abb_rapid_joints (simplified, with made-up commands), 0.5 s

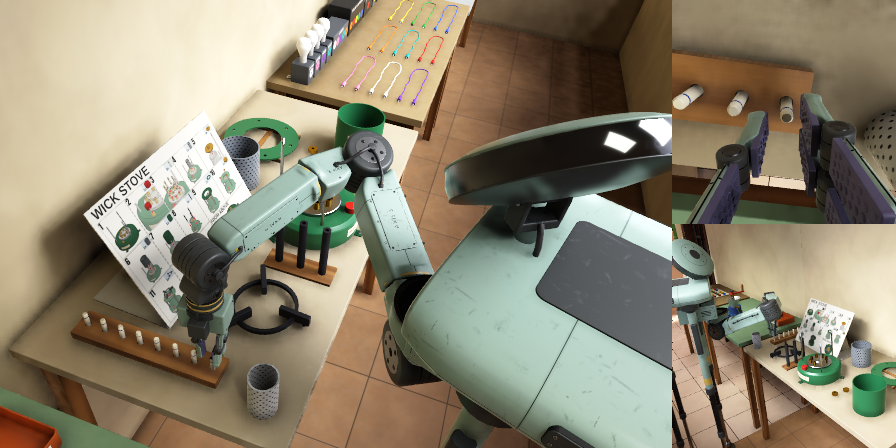R joints 42 110 -85 127 -71 82 148, 565 156 79, 0 0 -100, -89 -45 0, 22. Torso joints 618. Base. Camera 93 538 959, 39 -63 -67, -80 -60 10
MoveAbsJ [41.7,110.1,-84.8,127.1,-70.7,82.1,148.5], v10, fine, tool0;
g_MoveTo 22.0;
Set_torso [618.5];
Set_base [0.0,0.0,0.0];

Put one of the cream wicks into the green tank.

MoveAbsJ [41.2,108.9,-88.0,128.1,-73.8,80.1,149.2], v50, fine, tool0;
Set_base [-0.1,-0.1,0.0];
